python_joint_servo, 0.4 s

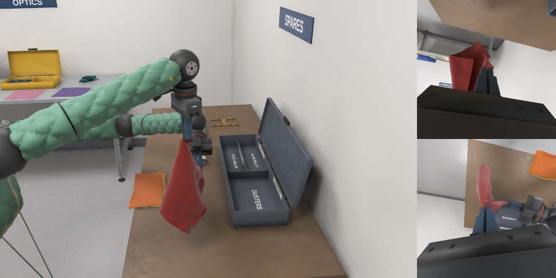R joints 126 31 -108 65 117 -104 7, 904 -260 1245, 1 0 -100, -43 90 0, 3. L joints 87 18 -68 73 112 -62 -38, 936 -150 1056, 4 -83 -56, 100 5 1, 2. Torso joints 495. Base. Camera 928 -1254 1686, 4 91 -42, 100 -5 -2
right.servo_j([2.208, 0.537, -1.887, 1.134, 2.040, -1.811, 0.122])
right.gripper.move(0.003)
left.servo_j([1.512, 0.315, -1.187, 1.271, 1.957, -1.081, -0.668])
left.gripper.move(0.002)
torso.move(0.495)
base.move(0.000, 0.000, 0.000)

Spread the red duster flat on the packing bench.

right.servo_j([2.188, 0.542, -1.878, 1.111, 2.024, -1.815, -0.193])
right.gripper.move(0.005)
left.servo_j([1.577, 0.311, -1.224, 1.230, 1.946, -1.184, -0.653])
left.gripper.move(0.000)
